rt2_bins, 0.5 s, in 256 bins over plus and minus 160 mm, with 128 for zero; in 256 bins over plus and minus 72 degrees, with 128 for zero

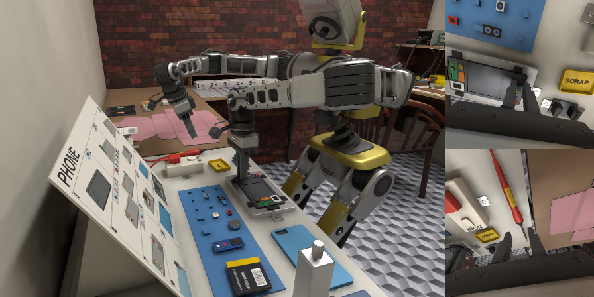R 465 -157 87, -34 4 -94, -11 -99 0, 33. L 397 81 31, 0 8 -100, -10 -99 -8, 14. Base. Camera 743 719 409, -38 -84 -39, -91 41 0

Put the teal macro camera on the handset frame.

0 128 128 128 128 128 128 178 129 128 133 128 128 128 221 128 128 128
